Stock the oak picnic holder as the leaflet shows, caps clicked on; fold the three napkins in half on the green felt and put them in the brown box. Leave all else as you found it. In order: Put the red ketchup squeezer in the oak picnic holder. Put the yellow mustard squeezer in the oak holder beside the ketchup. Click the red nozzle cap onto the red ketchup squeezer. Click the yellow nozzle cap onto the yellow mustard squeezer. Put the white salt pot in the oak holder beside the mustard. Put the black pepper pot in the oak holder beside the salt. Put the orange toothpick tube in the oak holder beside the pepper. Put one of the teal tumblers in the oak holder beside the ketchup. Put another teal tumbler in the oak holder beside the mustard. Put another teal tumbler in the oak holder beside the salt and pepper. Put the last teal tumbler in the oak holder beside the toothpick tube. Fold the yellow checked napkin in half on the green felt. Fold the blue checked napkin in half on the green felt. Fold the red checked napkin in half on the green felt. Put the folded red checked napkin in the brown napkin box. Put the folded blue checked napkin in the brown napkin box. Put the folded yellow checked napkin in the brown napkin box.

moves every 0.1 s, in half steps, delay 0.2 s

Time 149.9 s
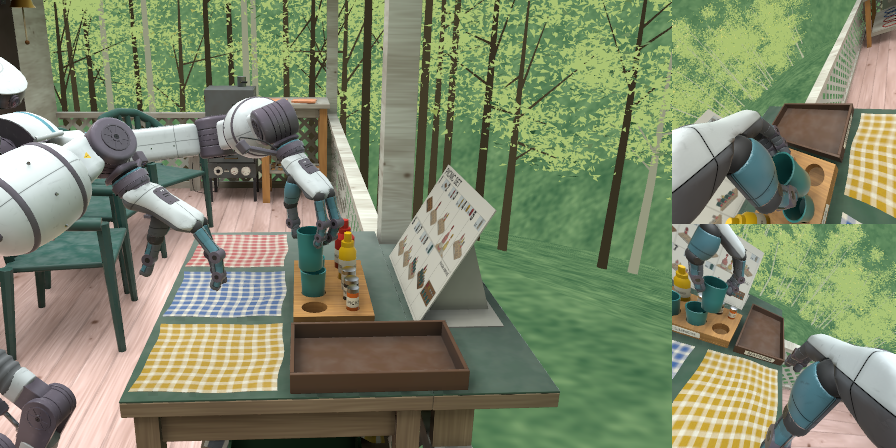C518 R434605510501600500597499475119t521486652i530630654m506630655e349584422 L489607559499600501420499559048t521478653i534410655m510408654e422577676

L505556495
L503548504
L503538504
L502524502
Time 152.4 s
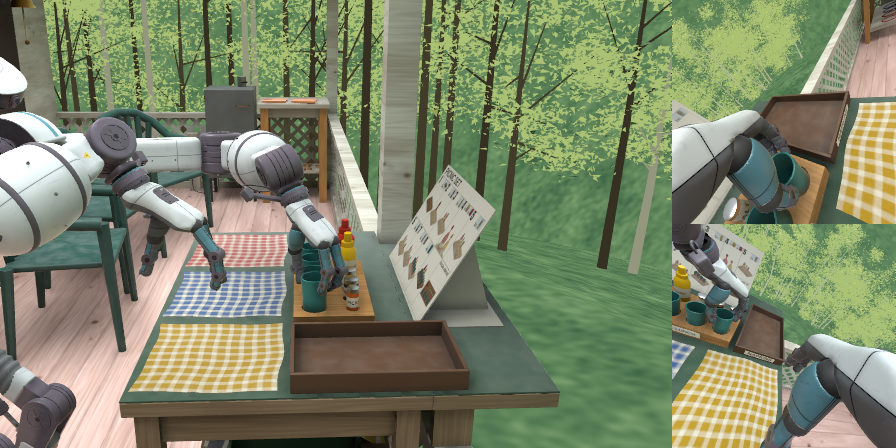C518 R434606510501600500597499475119t521486652i530630654m506630655e349584422 L491629555499600501420499560049t521478653i534410655m510408654e423587675

L502508500
L500510500
L500512500
L500512502
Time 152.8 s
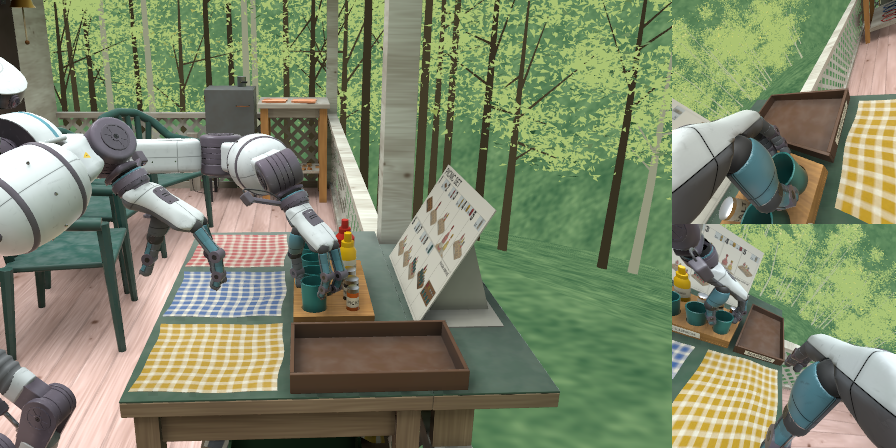C518 R434606510501600500597499475119t521486652i530630654m506630655e349584422 L491632555499600500420499560049t521478653i534410655m510408654e423588675

L500510500
L500500500
hold
hold
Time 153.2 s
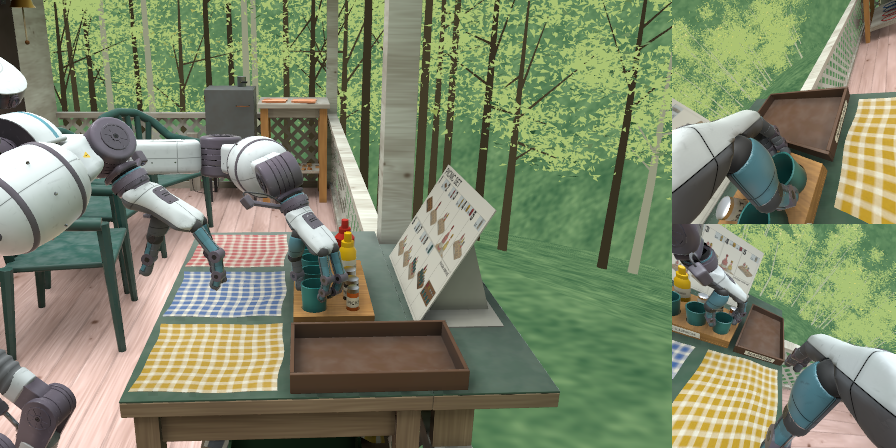C518 R434605510501600500597499475119t521486652i530630654m506630655e348584422 L491633555499600500420499560049t521478653i534410655m510408654e423589675

hold
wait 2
Lt503483497m499508498
Lt502487499i499502501m499507499
Lt501501502i499490503m499496501
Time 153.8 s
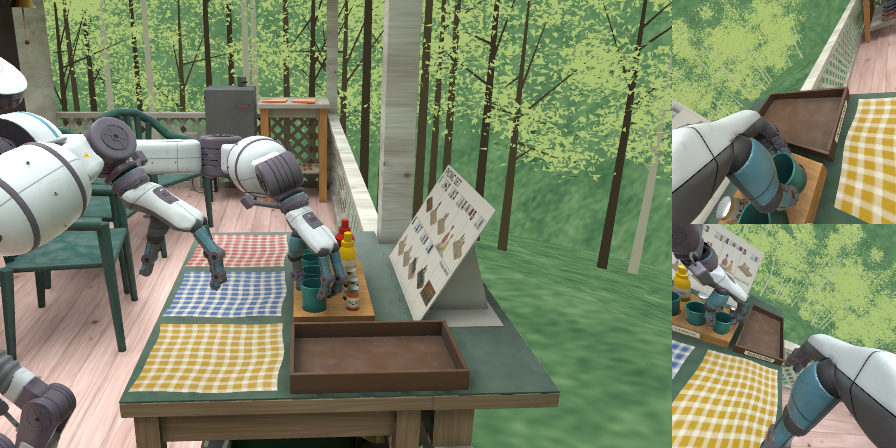C518 R434606510501600500597499475119t521486652i530630654m506630655e349584422 L491633555499600500420499560049t521478653i534410655m509408654e423589675

Lt500518502i500476502m499486502
Lt499530499i497466498m498471499
Lt500526498i497475497m497472500
Lt500517497m498481499
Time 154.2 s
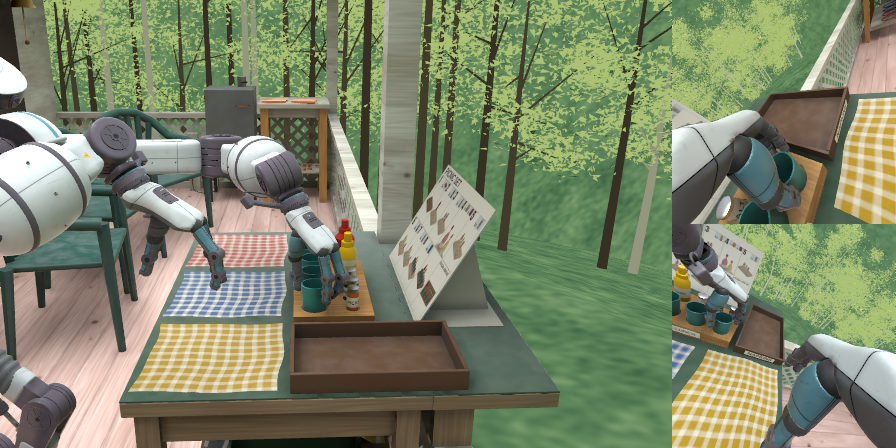C518 R434606510501600500597499475119t521486652i530630654m506630655e349584422 L491633555499600501420499560085t522494655i533385657m508393656e423589675

Lt500510498i499495498m499488499
hold
hold
R498502500500496500500t500501500i500499500m500499500 L500494500t500495501i500498500m500501500
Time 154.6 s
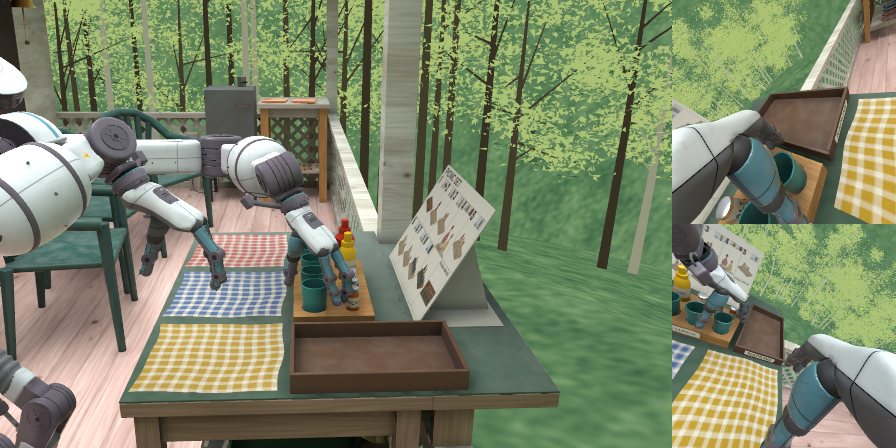C518 R434605510501600500597499475119t521486652i530630654m506630655e349584422 L491633555499600501420499560119t522513652i530375655m506371655e423589675

R498502500500492500500t500504501i500496501m500495500 L500488500t500492501i500501499m500506500
R496504501500486500500t500508501i500493501m500492500 L498478500t500489501i500505500m500509500
R494504503500478500500t500510501i500491501m500490500 L500470500t499489500i500509500m500510500
R491506504500472500500t500510500i500490500m500489500 L500460500t499489500i500510500m500510500
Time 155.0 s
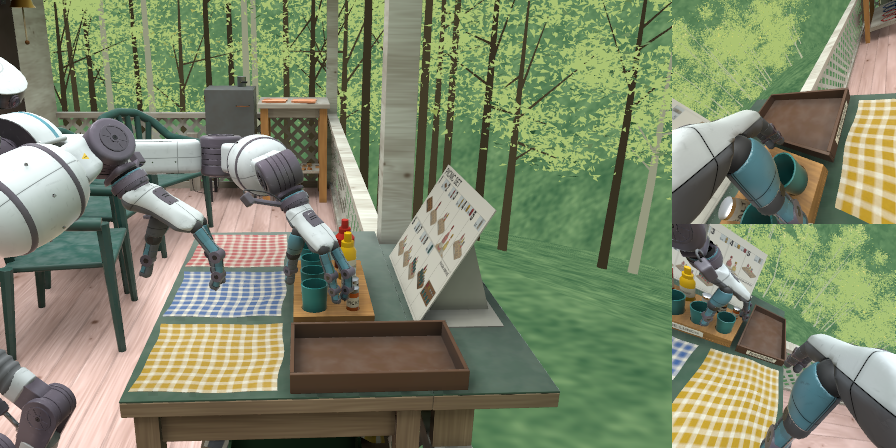C518 R433606510501600499598499481114t521491653i530625655m506625654e347585421 L491630555499600501420499560108t522505653i530378655m506376654e423588675

R491508504502470500500t500510500i500490500m500489500 L500454498t500490500i500510500m500511500
R491510504502468500500t500510500i500490500m500489500 L497454496t500490500i500510500m500511500
R491510504502466500500t500511500i500490500m500490500 L496458491t500489500i500510500m500511500e503476493
R491508504502468500500t500511500i500490500m500490500 L491466485500508500500t500489500i500510500m500511500
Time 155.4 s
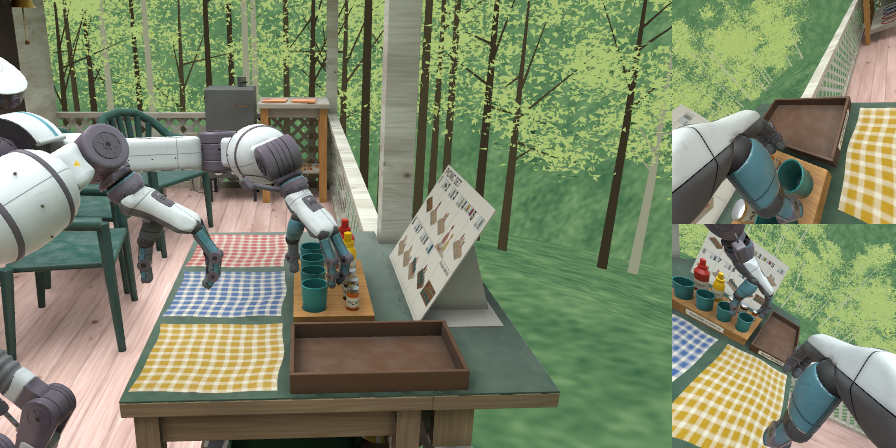C518 R431608511501600499600499503087t522504653i530611655m506611654e342588418 L491621555499600500420499560081t521492653i530391655m506389654e423585674

R491508504502468500500t500511500i500490500m500489500 L488476480500516500500t500490500i500510500m500511500
R492508503500466500500t500510500i500489500m500489500e477506488 L486492478500520500500t500491500i500511500m500511500
R492510503500466500500t500509500i500489500m500489500e482504493 L485498474500522500500t500492500i500511500m500510500
R491510504502468502500t500509500i500494500m500495500e485508495 L483500473498522500500t500493500i500506500m500505500
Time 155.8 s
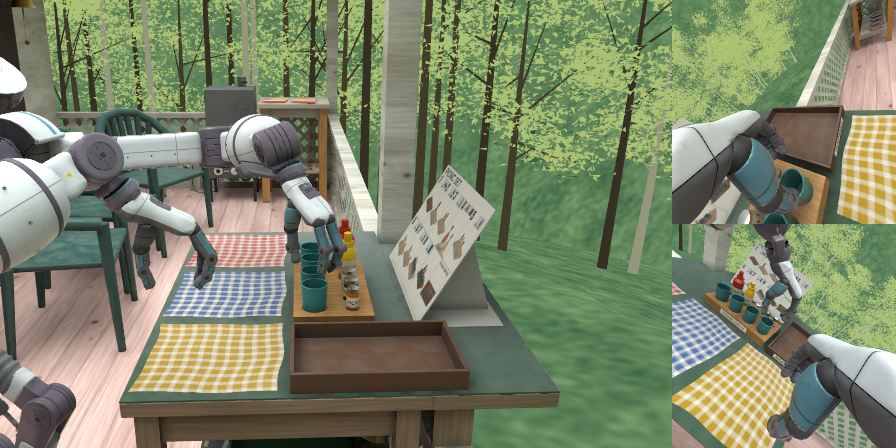C518 R429610512501600499596499528060t522518653i530598655m506598655e337590416 L488616551499600501426499567055t521479653i530404655m506403655e424582672

R491510504502468502500t500507500i500495500m500495500e484510493 L482500471498524500500t500498500i500504500m500505500
R491512504502468500500t500502500i500496500m500496500 L481506471500524500500t500502500m500501500
R492510503500468500500t500498500i500498500m500499500 L480506469500524500500t500497499i500504499m500502499
R492512503500468502500t500505499i500495499m500498499 L482506469498524500500t500499500i500501500m500501500
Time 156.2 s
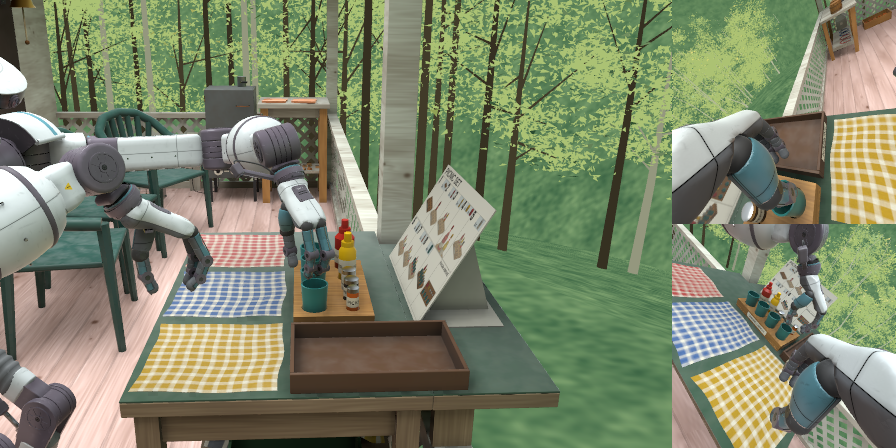C518 R427612513501600500586499551043t522526653i530590655m506590655e334591415 L484616545500600500439499579043t521474653i530411655m506410655e425584669

R493512505502466502500t500501500i500499500m500499500 L482506471498522500500t500498500i500501500
R493514505502466500500t500502500i500498500 L481510473500522500500t500494499i500504499m500502500
R495514505500468500500i500502500 L481512473500524500500t500499500i500499500m500501500e505506483
R493518507500468502500i500501500 L481516475500524500500t500501500e505510483
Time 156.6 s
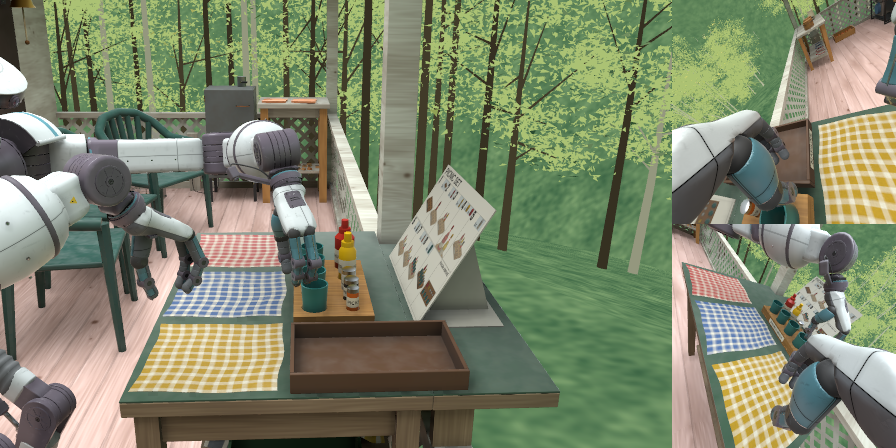C518 R426614514501600500571499571040t521527653i530587655m506588654e334594415 L480618539500600500454500589038t521471653i530414654m506412654e427586665

R493522507500468502500 L481520475498522500500e505516483
R493528507502466500500 L479528473498520500500e505518483
R494532509502466500500 L479530473498518500500
R494538511502468500500 L480534477498516500500
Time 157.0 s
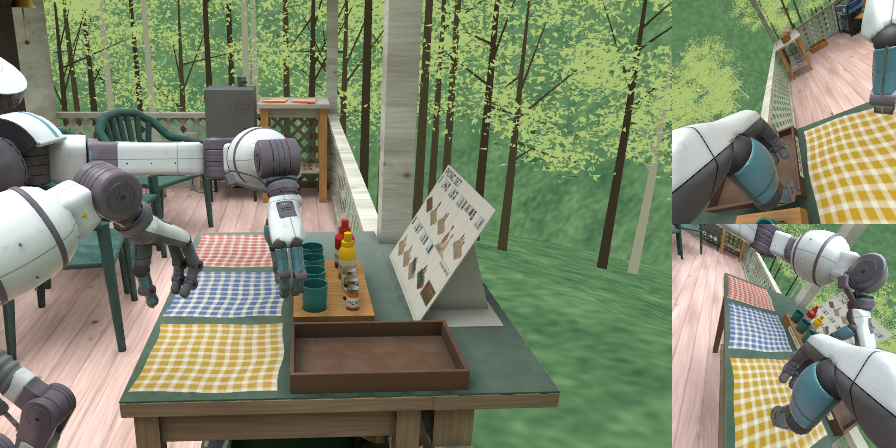C518 R424619516501600500551499586040t522527653i530588655m506588654e335598416 L476622533500600499469501595039t521472653i530412655m506412654e428589661

R494542513500468500500e514520510 L480536481498516500500
R494544513500468502500e516520511 L481538483498516500500
R496544513502468502500e519524515 L483540483500516500500
R496548513502466500500e519530517 L483540483500516500500
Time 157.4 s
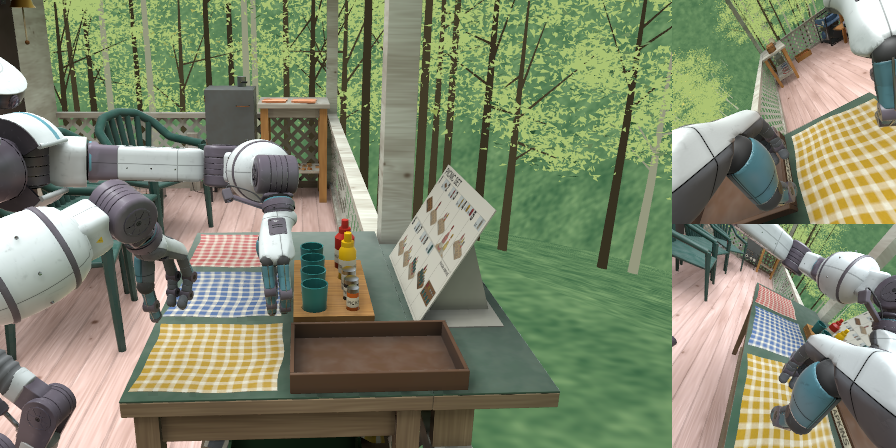C518 R423628518501600501528499596040t522527653i530588655m506588654e338603418 L472630528500600498481502598040t521472653i530412655m506412654e428594659

R496546511500468500500e519524515 L483540483498514500500
R496540511500472500500 L485536486498512500500
R500532510500478500500 L488526488500510500500
R499522506500484500500 L490518492500508500500
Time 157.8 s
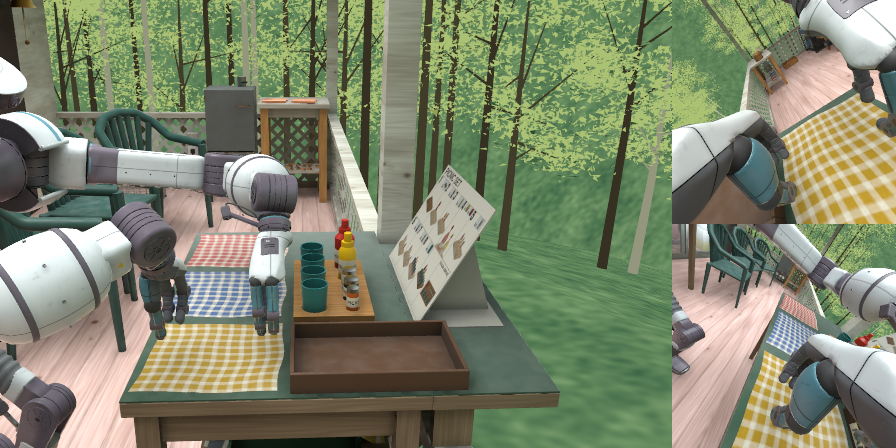C518 R422637521500600502505498600040t522527653i530588655m506588654e342608421 L468638525500600498492502600040t521472653i530412655m506412654e428599656

R499514504500490500500 L493512495
L498506498500502500500
hold
hold
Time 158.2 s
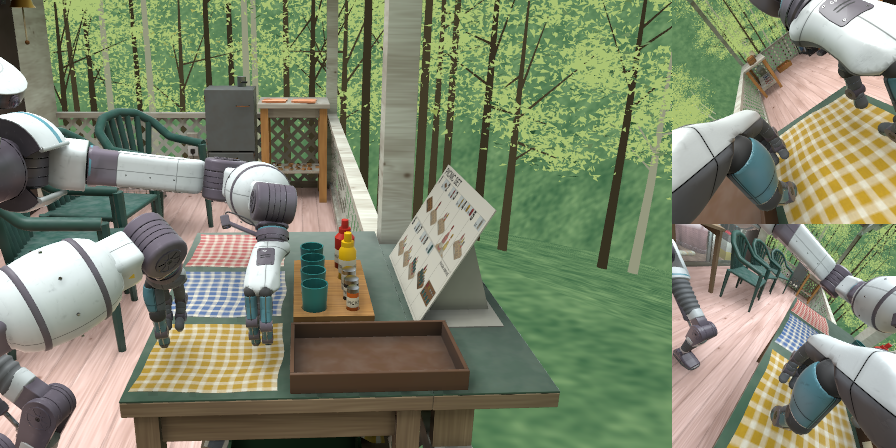C518 R422641522500600502496498600040t522527653i530588655m506588654e344611423 L467641524500600498496502600040t521472653i530412655m506412654e428601655

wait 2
R500504500 L500502500
R500510500 L500508500
R500516500 L500516500
R500520500 L500520500
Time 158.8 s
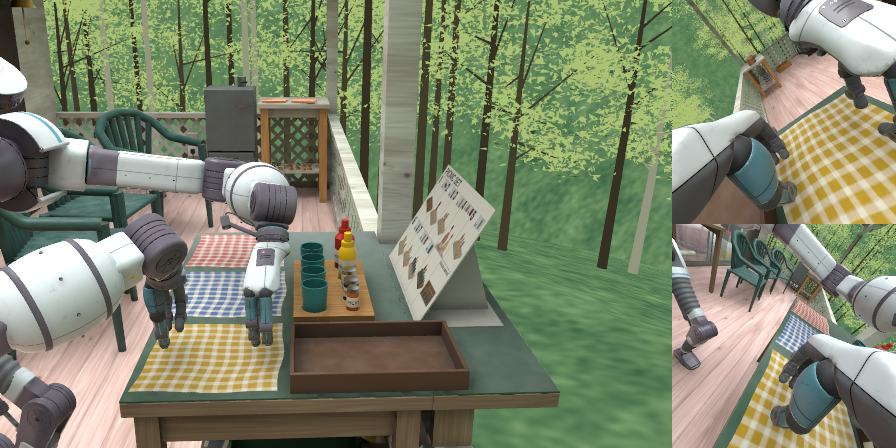C518 R422642522500600502497498600040t522527653i530588655m506588654e344611423 L467642524500600498496502600040t521472653i530412655m506412654e428601655

R500522500 L500522500
R500522500 L500522500
R500516500 L500518500
R500510500 L500510500
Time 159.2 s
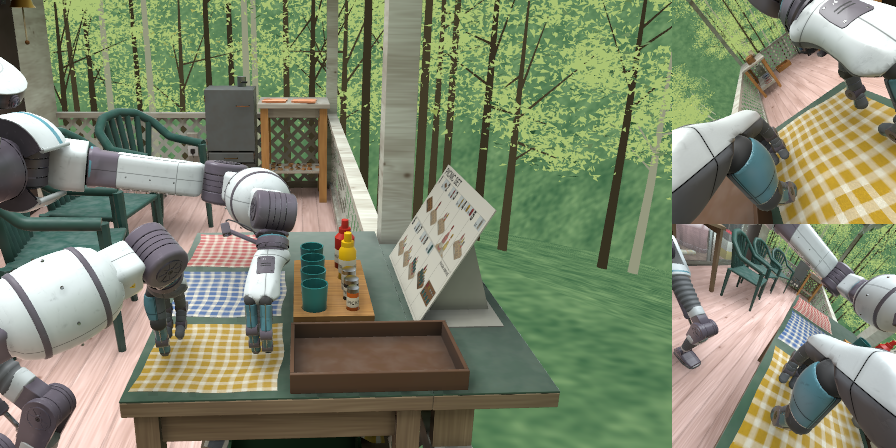C518 R422646522500600502496498600040t522527653i530588655m506588654e343613423 L467646524500600498496502600040t521472653i530412655m506412654e428604655

R500504500
hold
L500500500
Le500494502
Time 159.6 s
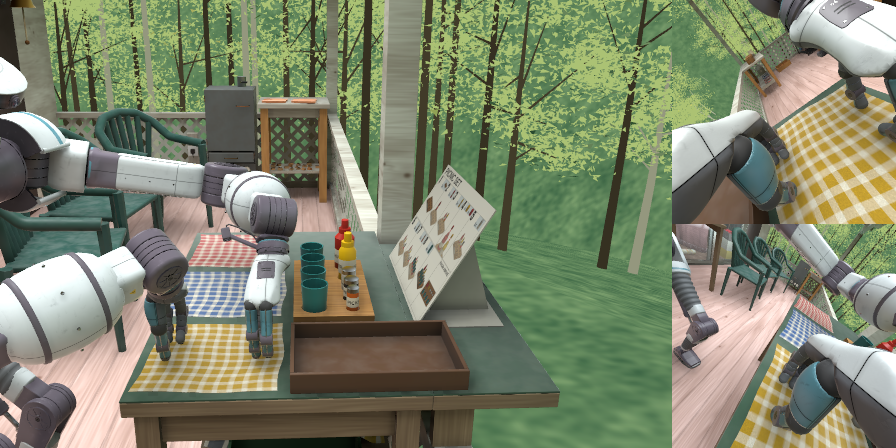C518 R422648522500600502497498600040t522527653i530588655m506588654e343614423 L467648524500600498496502600040t521472653i530412655m506412654e427604655

hold
hold
hold
R500502500 L500504500
R500506500 L500506500
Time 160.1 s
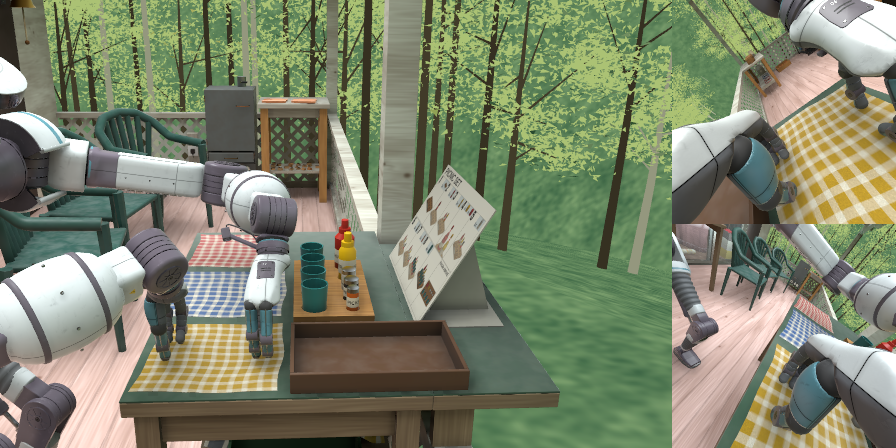C518 R422648522500600502497498600040t522527653i530588655m506588654e343614423 L467648524500600498496502600040t521472653i530412655m506412654e428604655

R500508500 L500506500
R500506500 L500506498
R500506500 L500506498
R500506500 L500506500
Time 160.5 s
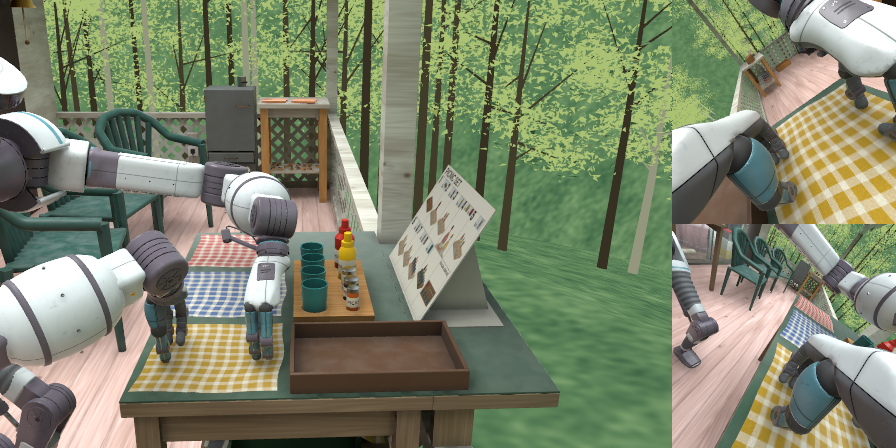C518 R422649522500600502497498600040t522527653i530588655m506588654e343614423 L467649523500600498496502600040t521472653i530412655m506412654e427604655

R500506500 L500506500
R500506500 L500508500
R500508500 L500508500
hold
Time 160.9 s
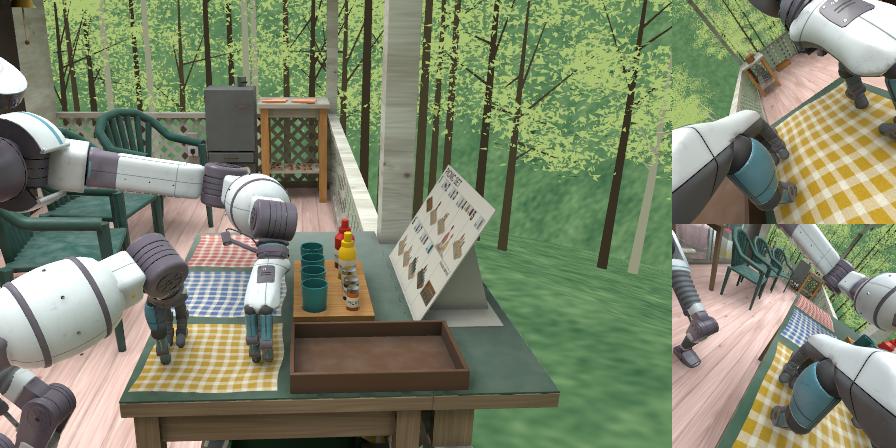C518 R422650522500600502497498600040t521527653i530588655m506588654e342615424 L467650523500600498496502600040t521472653i530412655m506412654e427605655

hold
hold
L500508500t501500501
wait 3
Lt501501500
R500508502500500500500 L500510500500500502500
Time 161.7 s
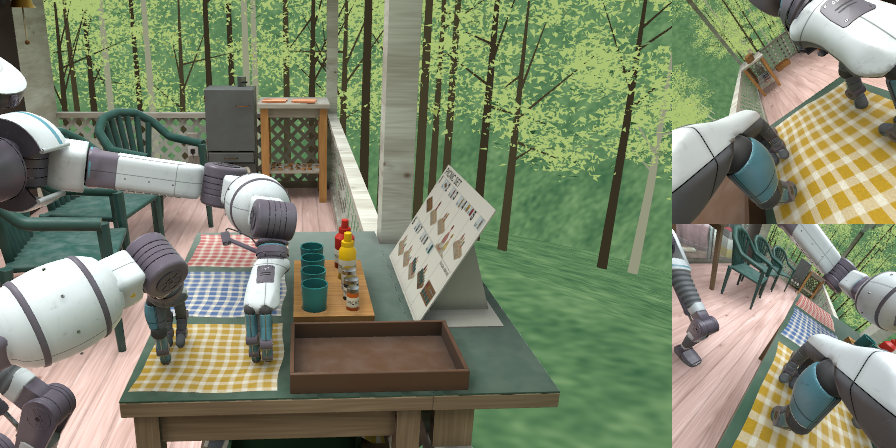C518 R422650522500600501497499600040t521527653i530588655m506588654e343615424 L467650523501600498496502600039t521472653i530412655m506412654e427605655

R500508502498500500500 L500510500502500502500
R500508502496500501500 L502510498504500501500
R500508502496500501500t501501501 L502510498504500501500
L500508500
Rm500501500 L500508502502500500500
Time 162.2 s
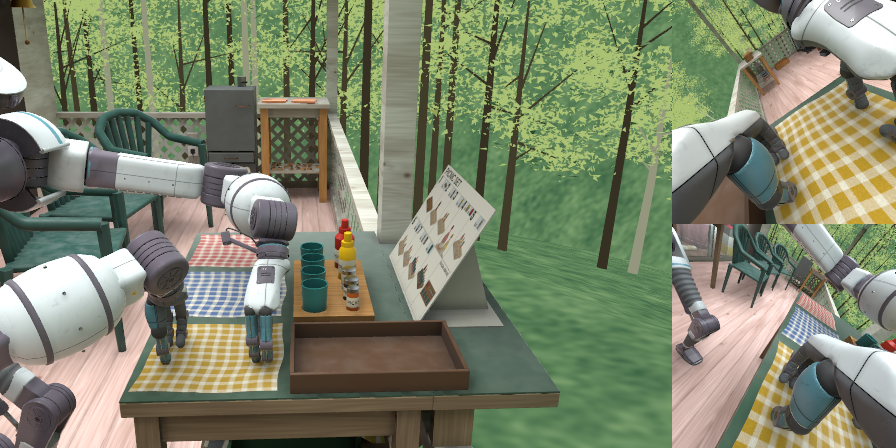C518 R422650522500600499497501600040t521527653i530588655m506588654e344614424 L467650523500600500496500600039t522472653i530413654m506412654e428604653

Rt500500499i500501500 Li501498500
R502506498
hold
Ri500501500
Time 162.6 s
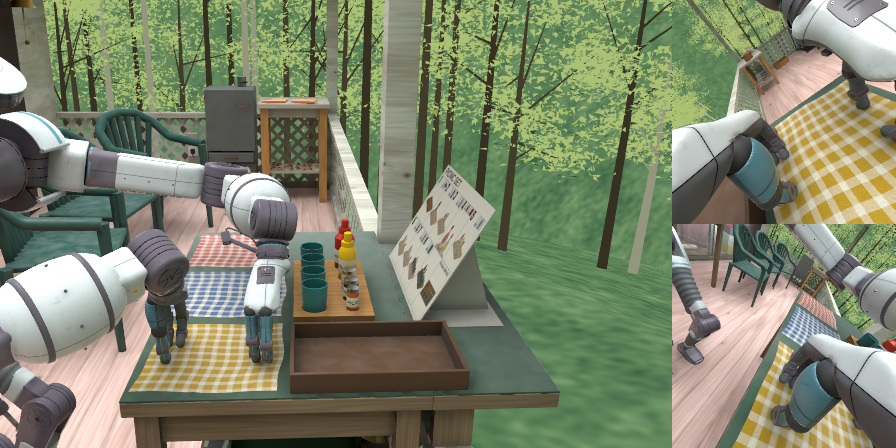C518 R422650522500600499497501600040t522528653i530588654m506588654e344614424 L467650523500600500496500600040t522472653i530412654m506412654e428604653

R500506500 Li500498501m500499500
hold
Ri501501501
R502506498500500500500t500502500 L500510502500500500500
R502508498502500502500t500506500i500498500m500499500 L500510502498500500500
Rt500500501i500501500m500500501
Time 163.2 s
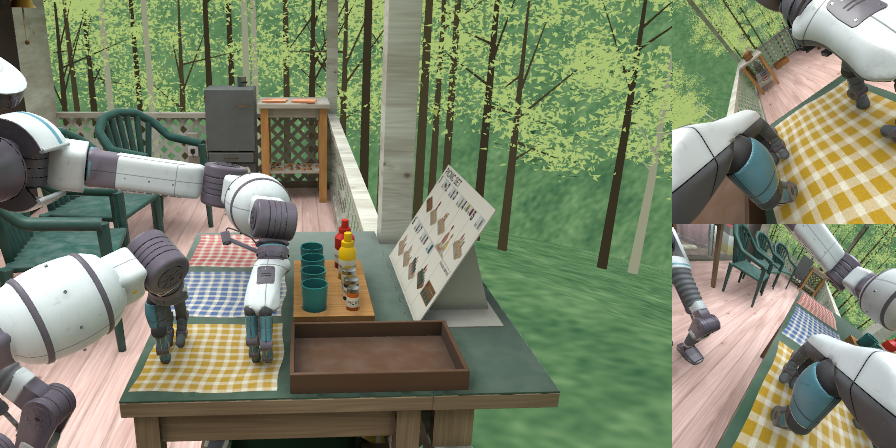C518 R422650522500600499497501600040t522528653i530588655m506588654e344614424 L467650523500600500496500600040t522472653i530413654m506411654e428604654

R500508498500498500500 Lt499500500
Rt500497500i500501500 Li500498501
Rm500501500
Rt500497500
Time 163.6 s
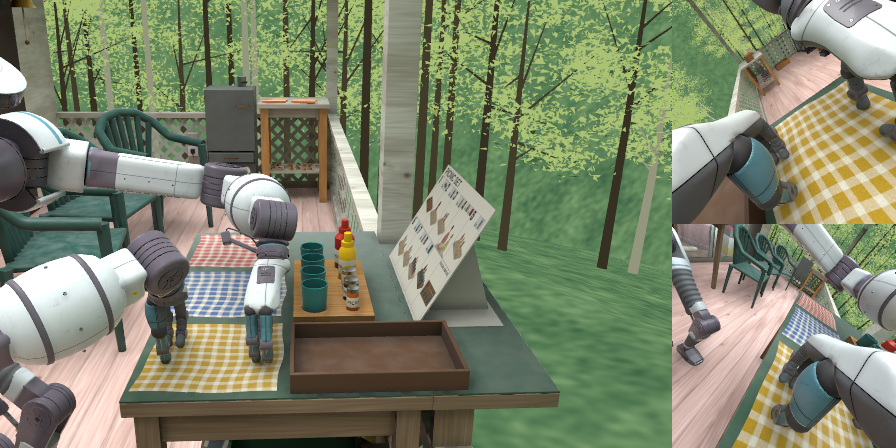C518 R422650522500600500496500600038t521529653i530588655m506588655e343614424 L467650523500600499496501600040t521472653i530412655m506411654e428605654

hold
Rt500500501i500499500m500499500 Lt500498500i500502500m500501500
Rt500503500i500496500m500495500 Lt500495500i500507500m500505500
Rt500504500
Rt500504500i500495500m500495500 Lt500495500i500508499m500505500
Rt500504500i500495500m500495500 Lt500496500i500509499m500505500
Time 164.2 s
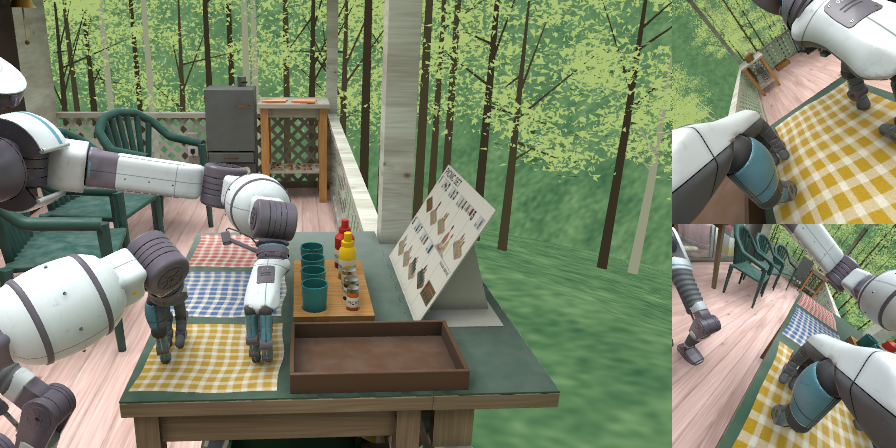C518 R422650522500600499496501600034t521530653i530585655m506584654e343614424 L467650523500600498496502600033t521468653i530415656m506415654e428605654

Rt500504500i500495500m500495500 Lt500496500i500504499m500505500
Rt500505500i500495500m500495500 Lt500496500m500505500
R502508502t500506500i500495500m500495500 Lt500496500m500505500
Rt500501500i500495500m500495500 Lt500495500m500505500
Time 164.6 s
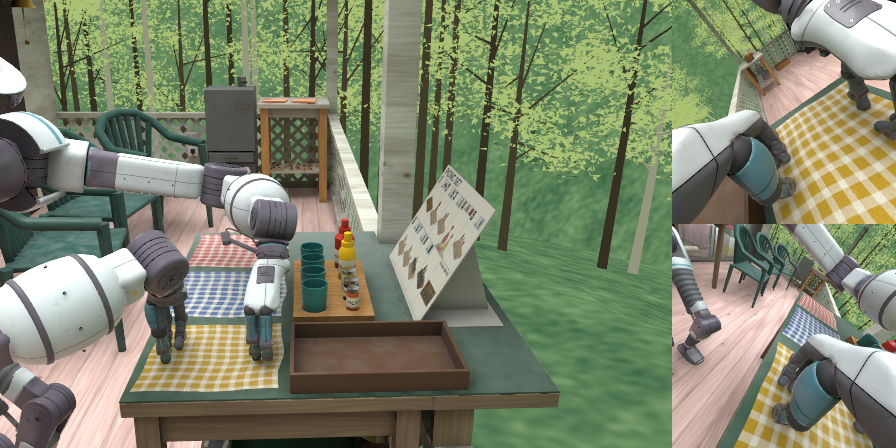C518 R422650522500600499496501600027t521531654i530580655m506578654e344614424 L467650523500600499496501600024t521464653i530420655m506421654e428605654

Ri500495500m500495500 Lt500495500m500505500
Ri500495500m500495500 Lt500494500m500505500
Ri500494500m500495500 Lt500493499m500505500
Ri500494500m500495500 Lt500492499m500505500
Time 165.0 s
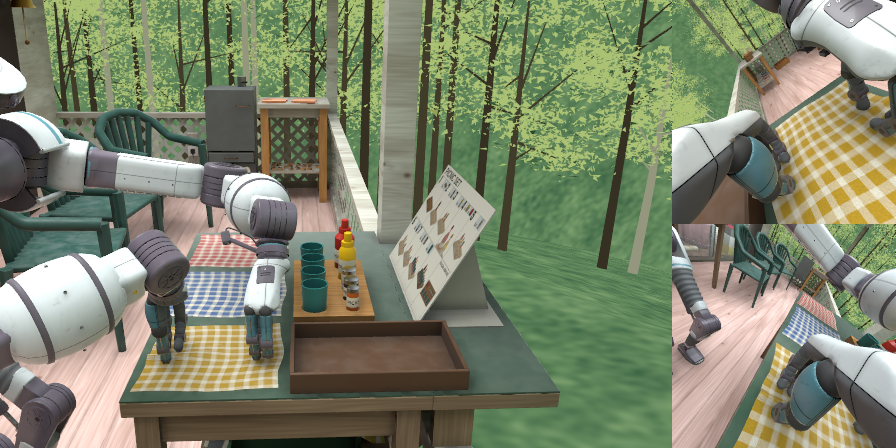C518 R422650522500600499496501600022t521531654i530574655m506572655e344614424 L467650524500600500496500600018t522462654i530420655m506427655e428604654

Ri500494500m500495500 L502510498t500491499m500505500
Ri500493500m500495500 Lm500505500
Ri500492499m500495500 Lt500493499m500505500
R502508498t500505500i500494499m500499500 Lt500493499m500505500
